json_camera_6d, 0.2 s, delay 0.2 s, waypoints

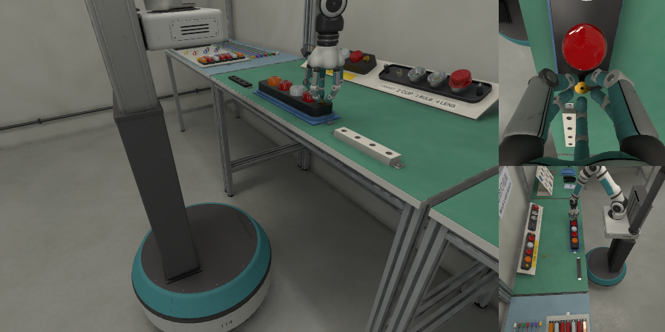R 228 -218 865, 5 84 53, 91 19 -38, 28, tips 0 -22 147, 20 -7 147, 13 18 147, -13 18 147, -20 -7 147. Base. Camera 1167, -6 -84 -53
{"arm": {"position": [0.228, -0.218, 0.865], "rotation": [0.421, -0.502, 0.756, 0.906, 0.185, -0.382], "gripper": 0.028, "thumb": [0.000, -0.022, 0.147], "index": [0.020, -0.007, 0.147], "middle": [0.013, 0.018, 0.147], "ring": [-0.013, 0.018, 0.147], "little": [-0.020, -0.007, 0.147]}, "base": [0.000, 0.000, 0.000]}

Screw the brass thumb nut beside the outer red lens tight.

{"arm": {"position": [0.228, -0.218, 0.866], "rotation": [-0.374, -0.479, 0.794, 0.926, -0.246, 0.288], "gripper": 0.028, "thumb": [0.000, -0.022, 0.146], "index": [0.020, -0.007, 0.147], "middle": [0.014, 0.019, 0.146], "ring": [-0.014, 0.018, 0.147], "little": [-0.021, -0.007, 0.147]}, "base": [0.000, 0.000, 0.000]}
